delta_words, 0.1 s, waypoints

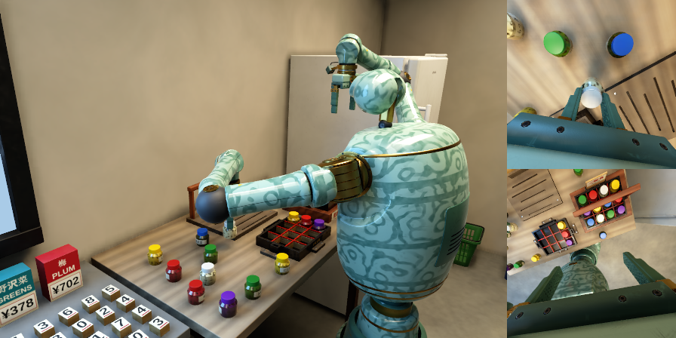R 329 190 1320, 0 100 0, 71 0 70, 110. L -75 547 1106, 0 100 0, -14 0 99, 34. Base. Camera 642, 0 31 95, 100 -1 0

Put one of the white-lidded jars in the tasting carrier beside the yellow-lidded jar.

R right 0 L right 78 up 21 away 42 tipaway 0 close 8 B500500500
